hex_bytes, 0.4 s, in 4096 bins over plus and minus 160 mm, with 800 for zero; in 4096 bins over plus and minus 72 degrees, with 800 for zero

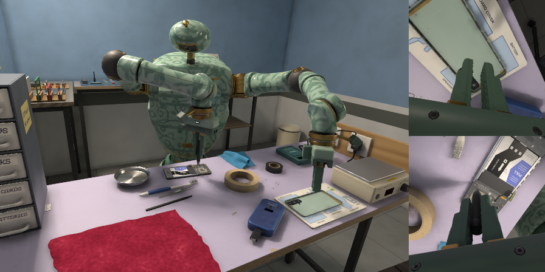R -2 329 757, 0 100 -1, -89 0 45, 11. L 329 348 598, 3 99 -13, -33 -11 -94, 12. Base. Camera 419, 2 34 94, 100 -5 0

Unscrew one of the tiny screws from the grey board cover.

7FD8057FF7FD8032D4FFF800800800800800800E41800800800
